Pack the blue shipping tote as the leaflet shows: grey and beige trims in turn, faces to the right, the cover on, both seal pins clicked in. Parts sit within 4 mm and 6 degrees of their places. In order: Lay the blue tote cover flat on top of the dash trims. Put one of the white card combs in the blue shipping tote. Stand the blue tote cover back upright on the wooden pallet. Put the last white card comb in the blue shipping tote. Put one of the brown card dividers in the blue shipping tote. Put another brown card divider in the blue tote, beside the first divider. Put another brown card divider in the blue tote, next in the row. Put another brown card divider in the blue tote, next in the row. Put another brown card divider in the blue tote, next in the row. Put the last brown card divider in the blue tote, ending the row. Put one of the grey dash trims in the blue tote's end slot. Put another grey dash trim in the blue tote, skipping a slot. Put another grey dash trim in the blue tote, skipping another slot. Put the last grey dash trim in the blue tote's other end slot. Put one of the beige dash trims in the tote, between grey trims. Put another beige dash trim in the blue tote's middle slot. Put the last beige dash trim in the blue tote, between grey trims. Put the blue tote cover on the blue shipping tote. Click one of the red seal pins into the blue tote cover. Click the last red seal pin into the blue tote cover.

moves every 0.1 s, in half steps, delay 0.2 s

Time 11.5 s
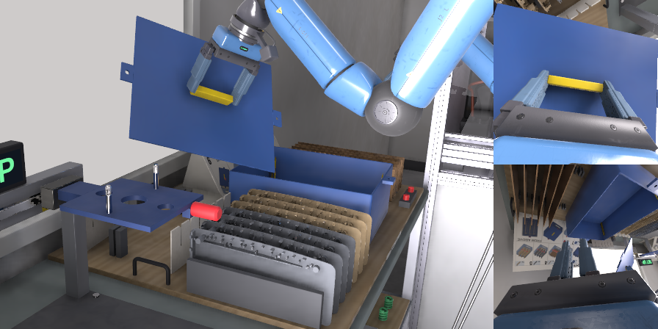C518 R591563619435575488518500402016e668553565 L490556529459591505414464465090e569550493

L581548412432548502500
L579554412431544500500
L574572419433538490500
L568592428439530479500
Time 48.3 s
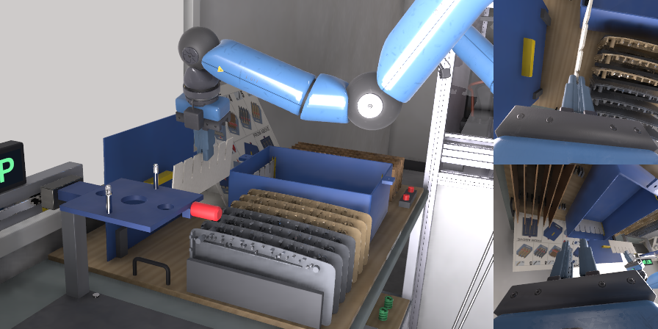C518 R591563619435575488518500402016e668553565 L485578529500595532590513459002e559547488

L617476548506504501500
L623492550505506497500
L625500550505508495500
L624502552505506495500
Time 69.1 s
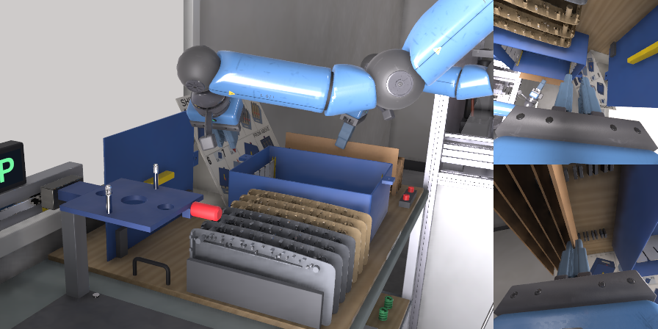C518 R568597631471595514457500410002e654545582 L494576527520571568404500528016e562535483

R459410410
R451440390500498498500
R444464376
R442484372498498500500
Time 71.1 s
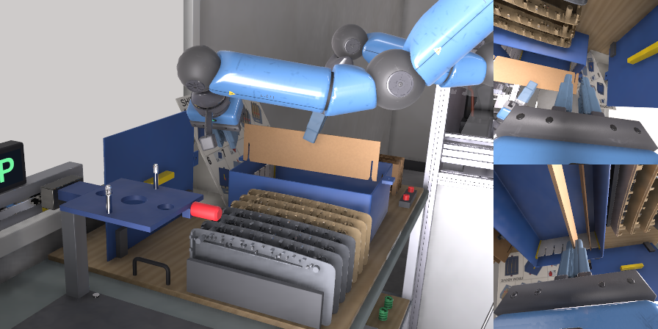C518 R538585564472595513460501408002e635536558 L494576527519571568404500528016e562535483

R502558502
R502564500
R500568500
R500568500
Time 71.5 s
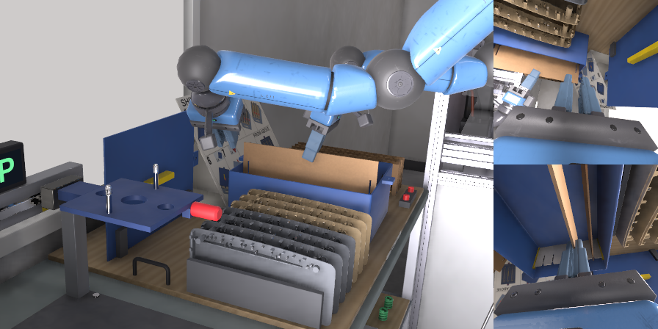C518 R539598564472595513460501408002e635535558 L494576527519571568404500528016e562535483

R500564500
R502552498
R502536498
R500516500
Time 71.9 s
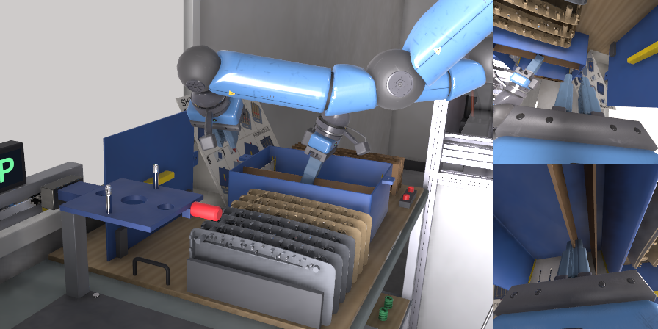C518 R539613564472595513460501408002e631532558 L493576527519571568404500528016e562535483

hold
hold
hold
R502500500500500500514
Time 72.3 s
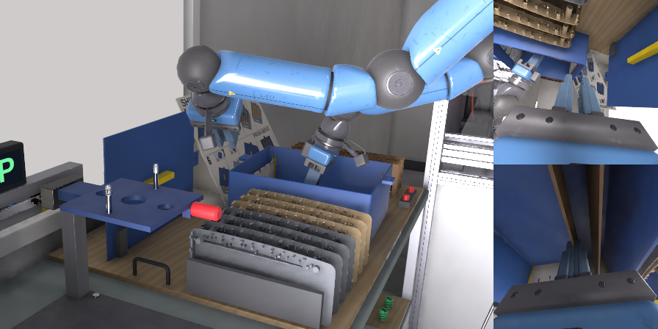C518 R539616564472595513460501408002e630531558 L494576527519571568404500528016e562535483

hold
hold
hold
hold
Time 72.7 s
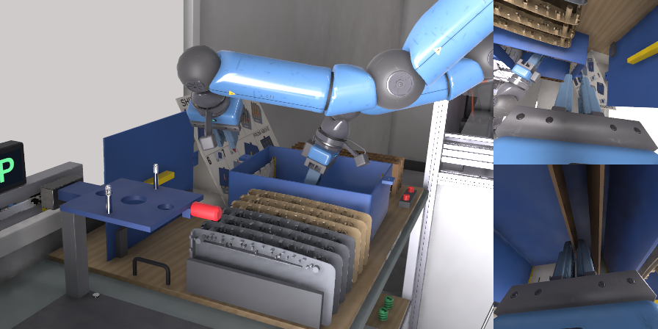C518 R539616564472595513460501408016e630531558 L494576527520571568404500528016e562535483

hold
R500480498
R500458500
R504428509
R510404522
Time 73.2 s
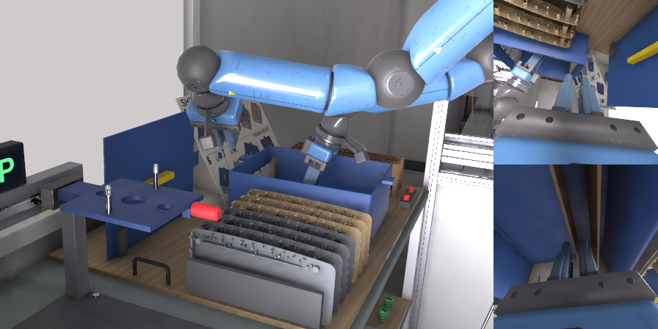C518 R539612564472595513460501408016e632533558 L493576527520571568404500528016e562535483

R523404550
R537420581
R548452606500502500500
R553480621
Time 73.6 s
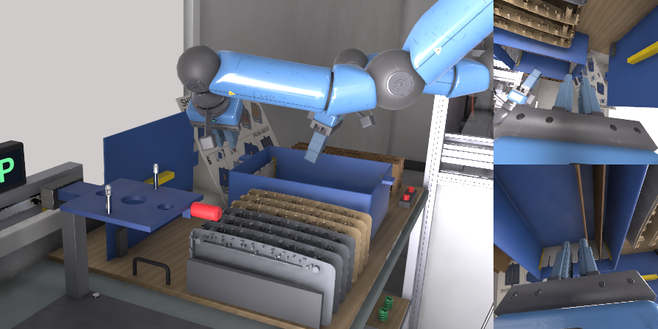C518 R544592575471595513460501408016e640540563 L494576527520571568404500528016e562535483

R556496628
R556498628500502500500
R556500628
R556502626500502498500
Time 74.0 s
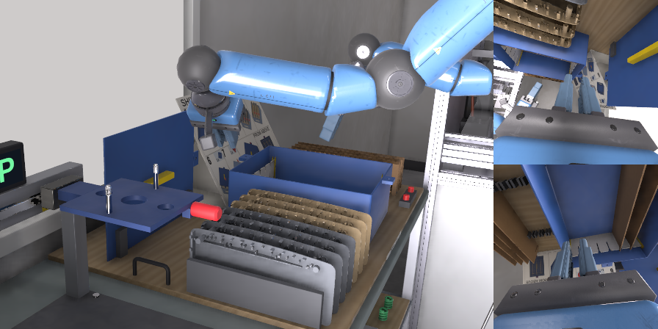C518 R555589602471595513459500409016e649544573 L494576527520571568404500528016e562535483

R555512621
R552530615500502500500
R539558588
R527580559502502500500
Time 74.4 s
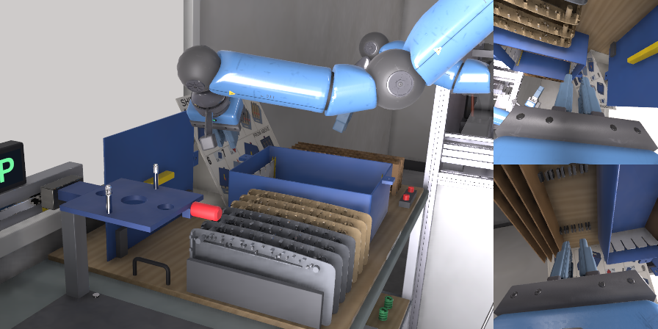C518 R567593629472595513458500409016e653545582 L494576527519571568404500528016e562535483

R514574529
R504552509
R500526500
hold
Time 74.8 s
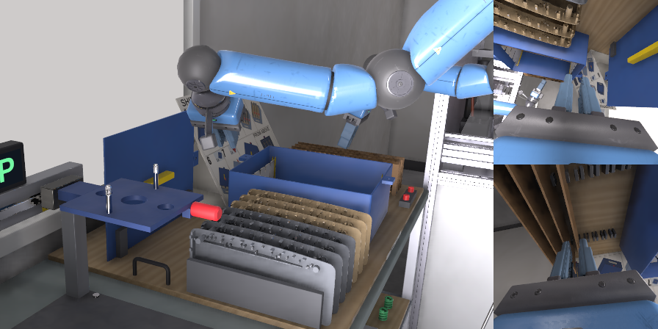C518 R571608638472595513458500409016e654544586 L494576527519571568404500528016e562535483

hold
hold
R500516500
R500532500
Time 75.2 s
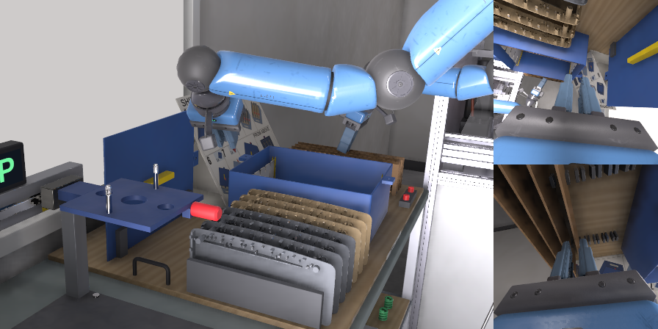C518 R571609637472595514457500409016e654544586 L494576527519571568404500528016e562535483

R500538498
R500534500
R500520500
hold
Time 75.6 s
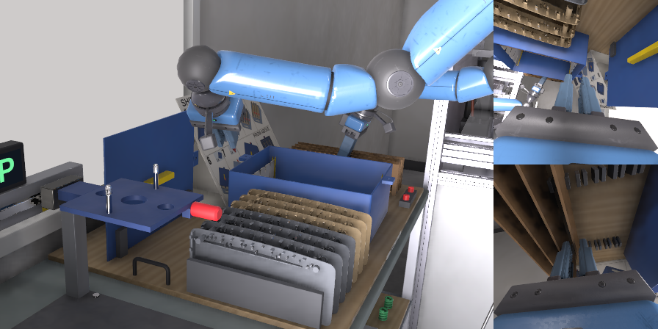C518 R571616637472595514458500409016e653543587 L493576527519571568404500528016e562535483

hold
R502500498500500500484
hold
hold
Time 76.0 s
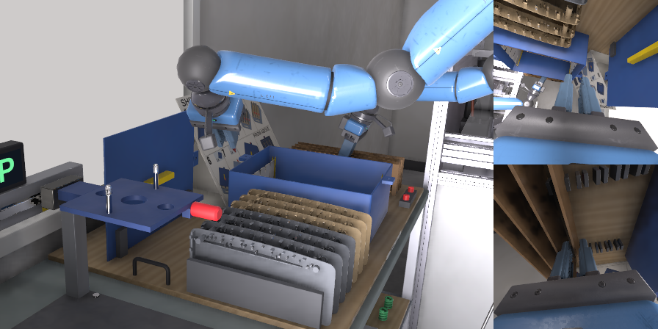C518 R571617637472595514458500409016e653543587 L494576527519571568404500528016e562535483

hold
hold
R500498500
hold
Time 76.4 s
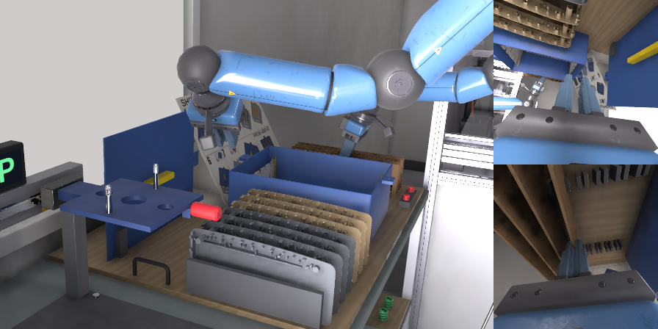C518 R571617637472595514458500409002e653543587 L494576527519571568404500528016e562535483

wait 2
R500482500
R500458500
R500424498
R497394493
R492380480
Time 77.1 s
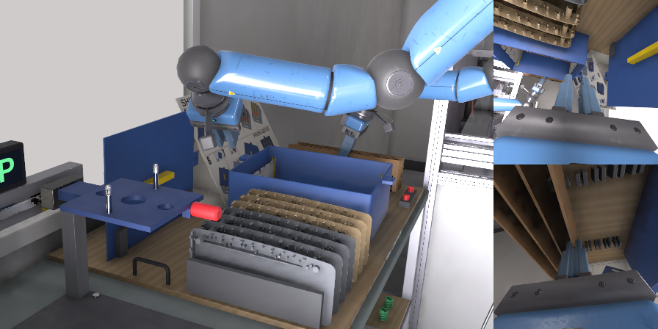C518 R571611637472595514457500409002e655544585 L493576527520571568404500528016e562535483

R483378462
R472390437
R460408414498498500500
R450436394
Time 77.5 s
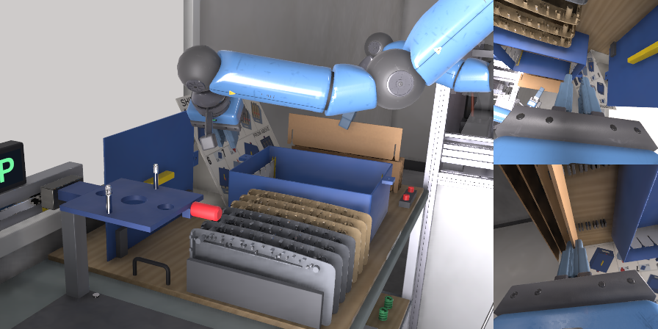C518 R568585631471595514457501410002e652544583 L494576527520571568404500528016e562535483

R445462381
R444482376500498500500
R446494375
R446498375498498500500
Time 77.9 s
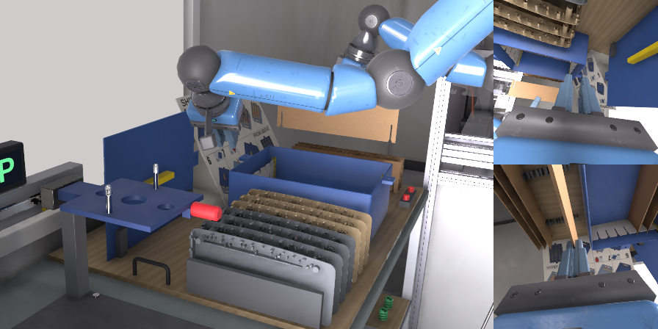C518 R557572607471595514458500409002e645542574 L493576527519571568404500528016e562535483

R447502379
R455514399500498500500
R467528424
R480536457500498502500
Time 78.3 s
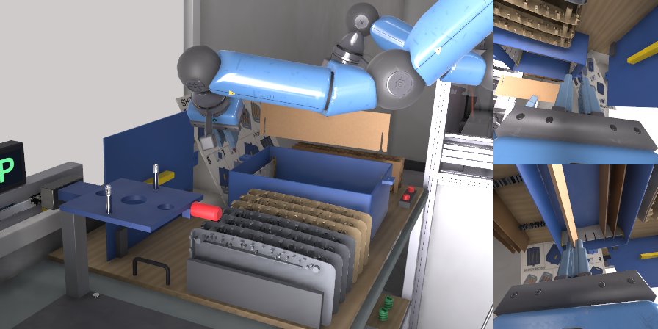C518 R546573581472595513459500409002e638538564 L494576527519571568404500528016e562535483

R493536484
R500522498
hold
R502500500
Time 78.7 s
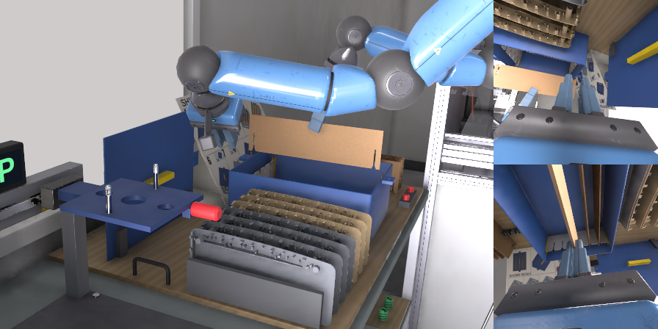C518 R542580572471595513460500408002e638538562 L493576527520571568404500528016e562535483

hold
hold
hold
R502512500
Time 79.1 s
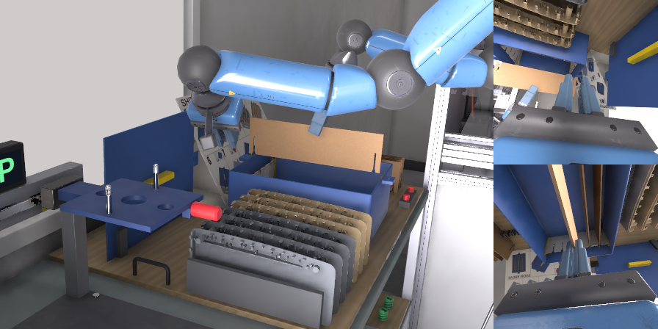C518 R542581572471595513460500408002e638538562 L494576527520571568404500528016e562535483

R504526499
R504538499
R502548500
R500554500
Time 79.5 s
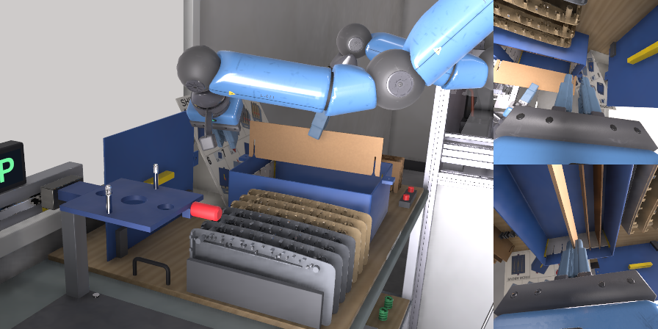C518 R542585572471595513460500408002e639539562 L494576527519571568404500528016e562535483

R500558500
R500564500
R502568500
R502568500
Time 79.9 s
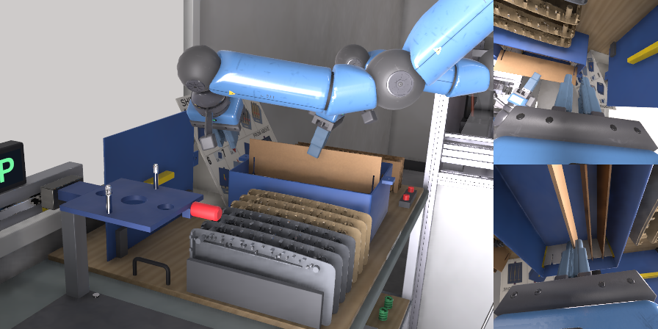C518 R542598572471595513460500408002e639539562 L493576527519571568404500528016e562535483

R500566500
R500552500
R502534498
R500516498
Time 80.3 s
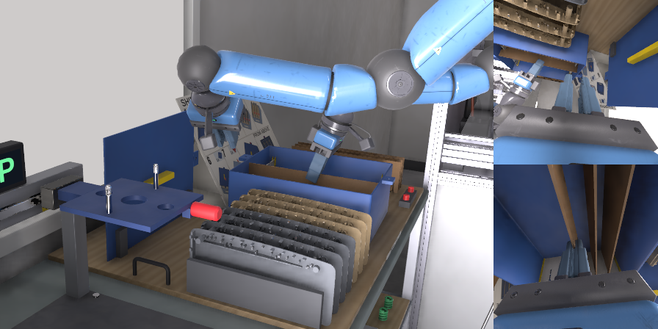C518 R542613572471595513460500408002e636537562 L494576527519571568404500528016e562535483

R500504500
hold
hold
R500498500502500500514
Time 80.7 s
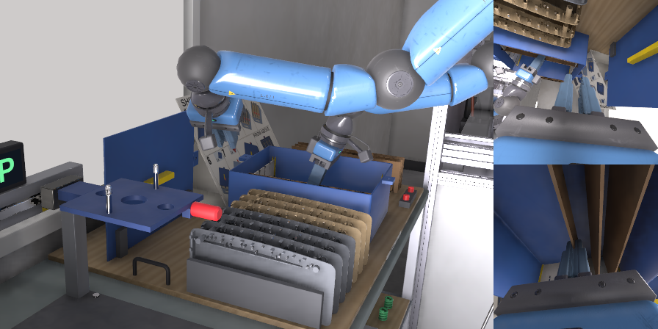C518 R542616572471595513460500408002e636536562 L494576527520571568404500528016e562535483

hold
hold
R502500500
hold
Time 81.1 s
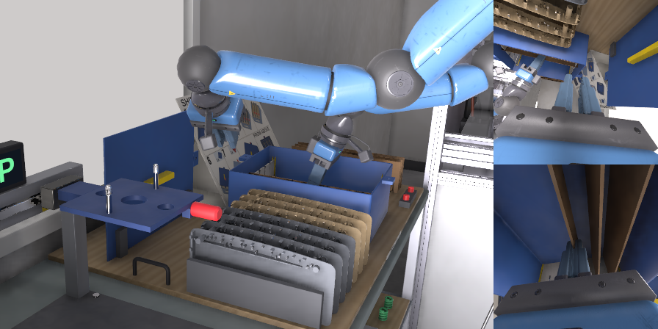C518 R542616572471595513460501408002e636536562 L494576527520571568404500528016e562535483

hold
hold
hold
hold
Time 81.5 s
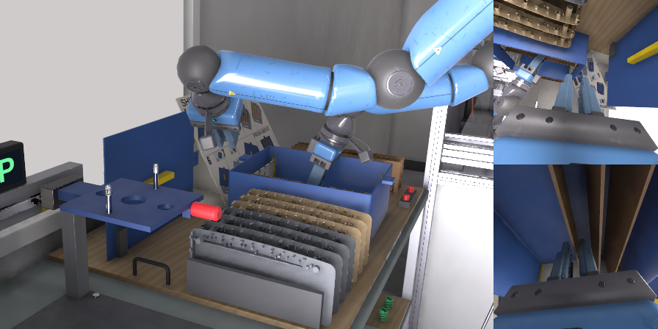C518 R543616572471595514460501408016e636536562 L494576527519571568404500528016e562535483

R500482500
R500458500
R503426507
R510404520498500498500
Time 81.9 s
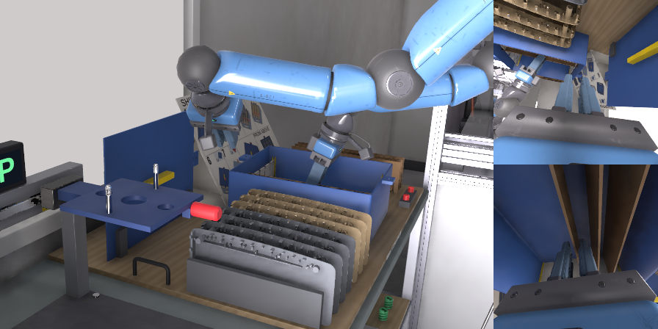C518 R542612572471595514460501408016e637538562 L493576527520571568404500528016e562535483

R522404551
R537422581498500498500
R548452606499502496500
R553480619497502495500
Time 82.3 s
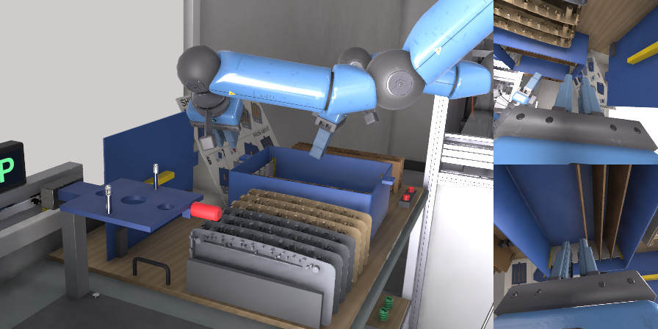C518 R547592583472595513460500408016e643541566 L494576527520571568404500528016e562535483

R554496625497502495500
R554500625499502496500
R554500623499502496500
R555502621499502496500
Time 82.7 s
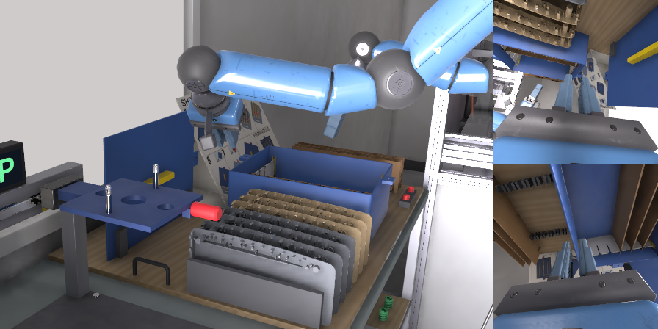C518 R559589610475596511459500409016e648543576 L494576527520571568404500528016e562535483

R554514617499502496500
R549534608499502496500
R538562583
R524580554500502498500
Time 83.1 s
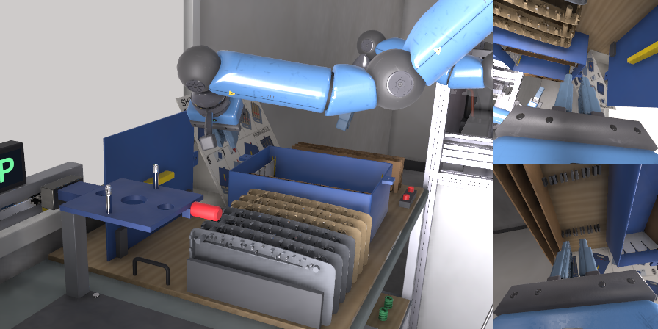C518 R571593636478597510458500409016e651542587 L494576527519571568404500528016e562535483

R513570525
R503546507
R500522500
R500506498
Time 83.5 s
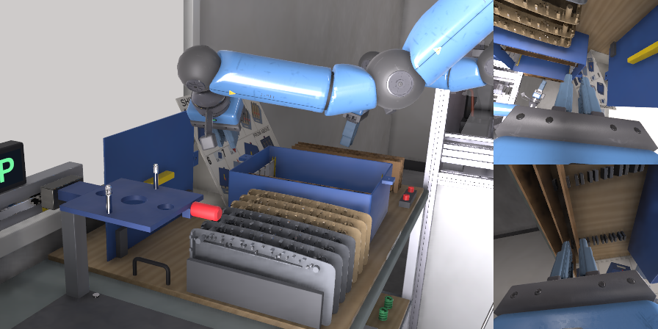C518 R574608643479597510457500409016e650540591 L494576528519571568404500528016e562535483

hold
hold
R500516502
R500532502
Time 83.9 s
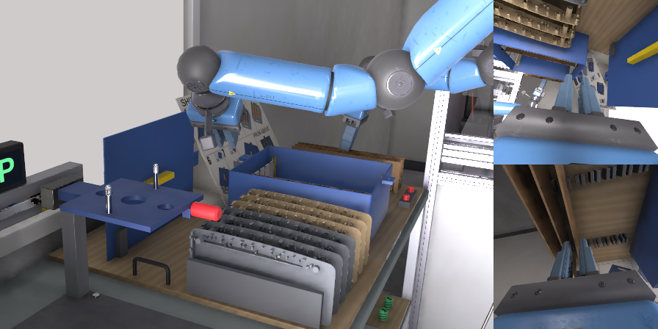C518 R574609643479597510457500410016e650540591 L494576527519571568404500528016e562535483

R500536500
R500534500
R500520500
hold
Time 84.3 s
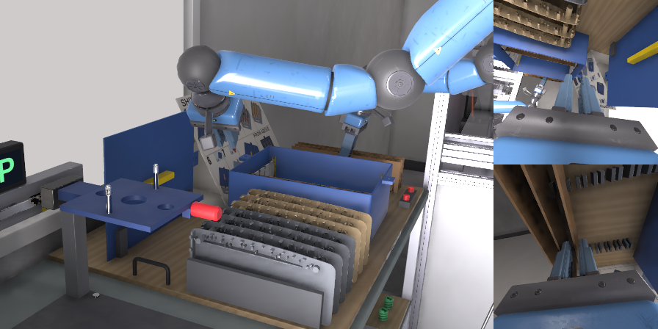C518 R574616643479597510457500410016e649538592 L493576527519571568404500528016e562535483

hold
R502500498500500502484
hold
hold
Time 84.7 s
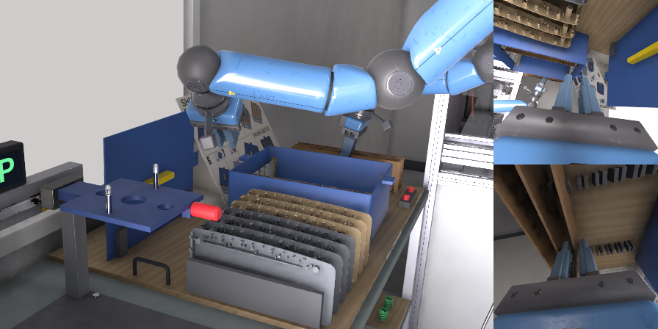C518 R574617643478597510457500410016e649538592 L494576527519571568404500528016e562535483

hold
hold
R500498500
hold
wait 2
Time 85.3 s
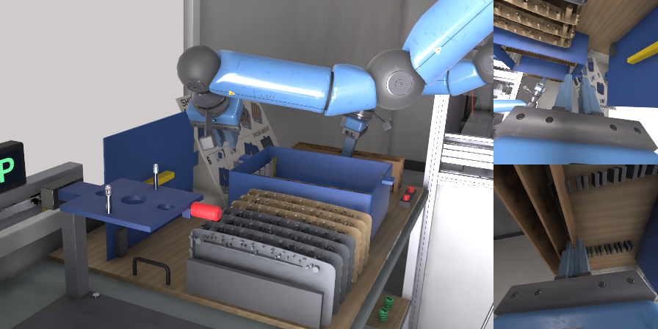C518 R574617643478597510457500410002e649538592 L494576527519571568404500528016e562535483

R500482500
R500458500
R498422498
R496394489
R486380469
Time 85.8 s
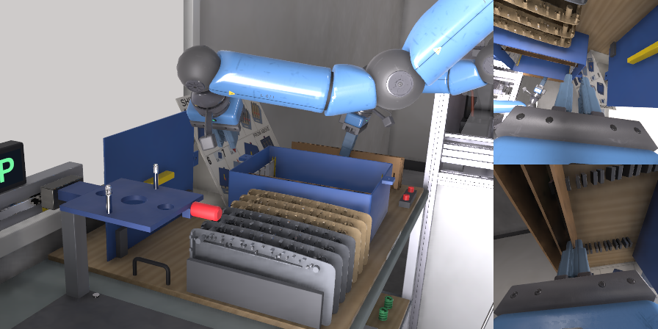C518 R574611643478597510457500410002e651540591 L493576527520571568404500528016e562535483

R475386444500498498500
R462410415
R451440392
R445468379500498500500
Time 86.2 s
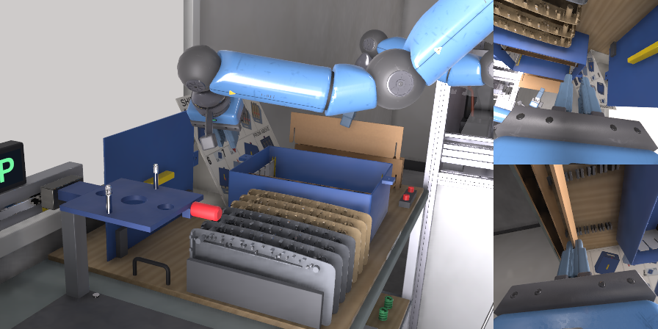C518 R570586635478597511458500409002e649541586 L494576527519571568404500528016e562535483

R442488374
R442498372498498500500
R444498374498498500500
R448498383
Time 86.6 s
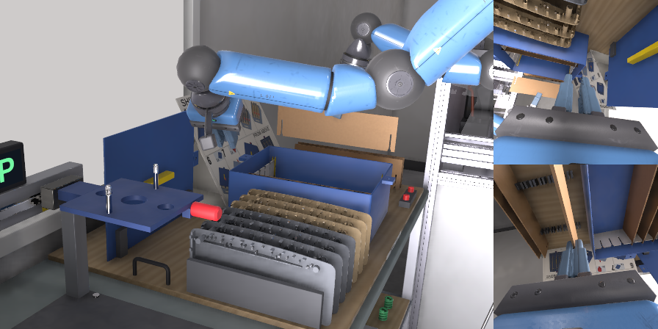C518 R558580608478597511459501409002e643540575 L493576527520571568404500528016e562535483

R455500399500498502500
R469504430
R483506462500498500500
R495504487
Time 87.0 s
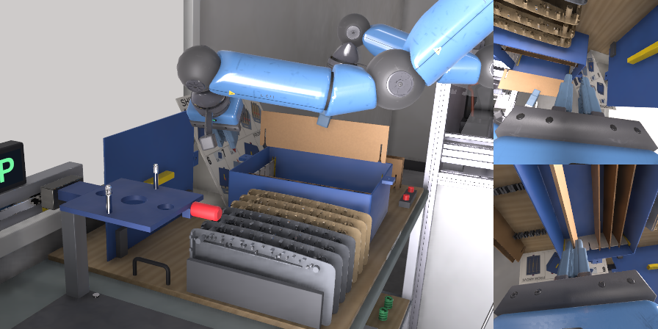C518 R547580584478597510460500408002e637537567 L493576527519571568404500528016e562535483

hold
hold
hold
R502512498
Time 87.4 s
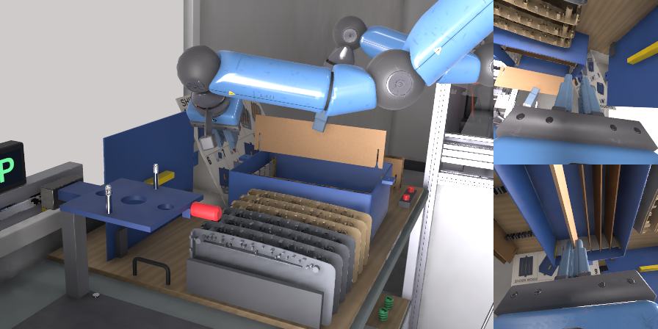C518 R546581581478597510460500408002e637537566 L494576527519571568404500528016e562535483

R503526496
R503538496
R502548500
R502556500
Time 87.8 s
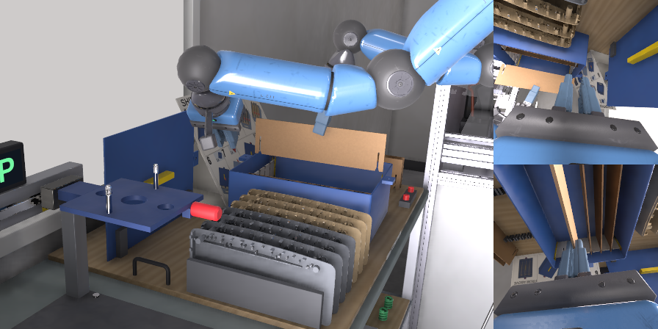C518 R546585580478597510460501408002e638537566 L494576527520571568404500528016e562535483

R500560500
R500564500
R500566500
R502568500
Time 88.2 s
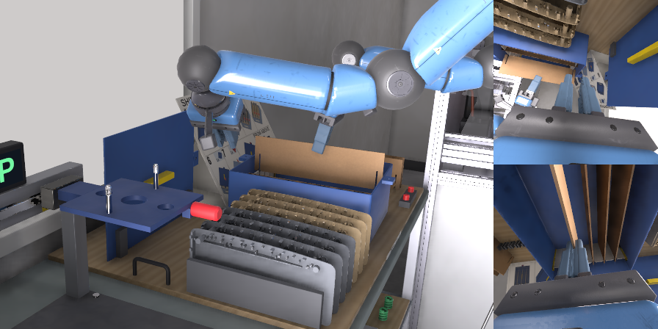C518 R546598580479597510460501408002e638538566 L494576527519571568404500528016e562535483

R502566500
R500552500
R500534500
R500518498
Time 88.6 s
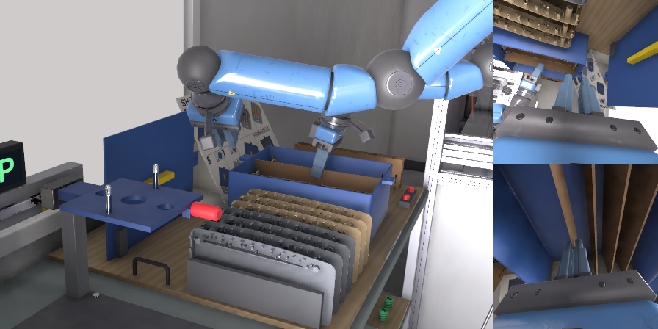C518 R546613580479597510460501408002e635536566 L493576527519571568404500528016e562535483

hold
hold
R502498500
hold
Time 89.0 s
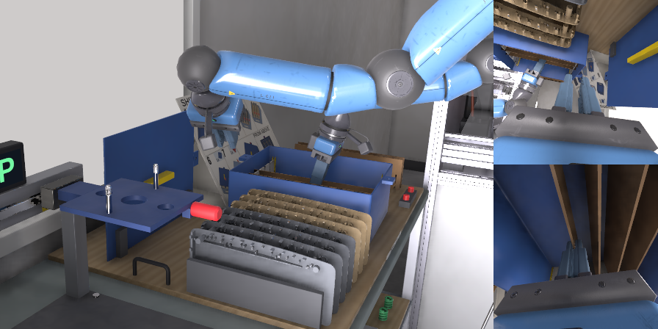C518 R546616580478597510460501408002e635535566 L494576527520571568404500528016e562535483

R500500500500500500514
R500500500
hold
hold
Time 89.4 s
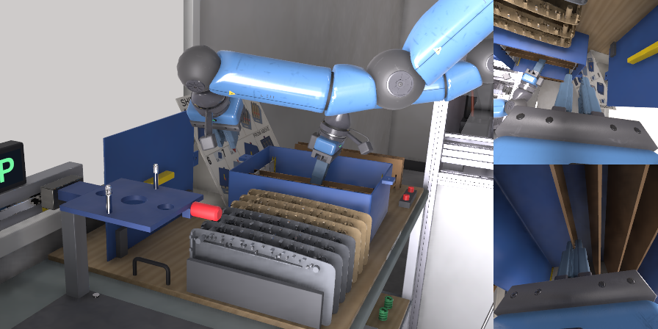C518 R546616580478597510460500408003e635535566 L494576527520571568404500528016e562535483

hold
hold
hold
hold
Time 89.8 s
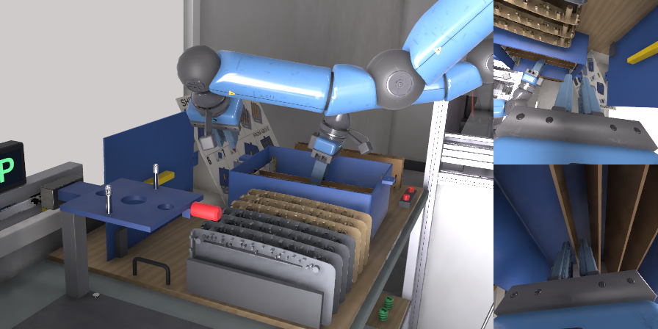C518 R546616580478597510460500408016e635535566 L494576527519571568404500528016e562535483

R500482500
R502460502
R505430507
R511406518
R521404547
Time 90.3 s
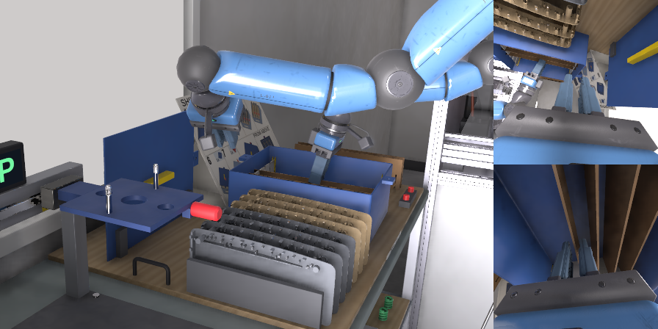C518 R546610581478597510460501408016e638538566 L493576527520571568404500528016e562535483

R533420576498502498500
R545452601497502495500
R552480617497502495500
R554494623499502496500
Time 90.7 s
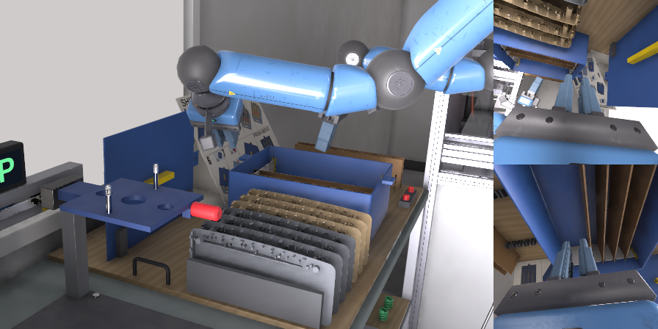C518 R552591593479597509460500408016e643540572 L494576527520571568404500528016e562535483

R554498623499502496500
R555500621499502496500
R554502617499502496500
R552516613499502496500
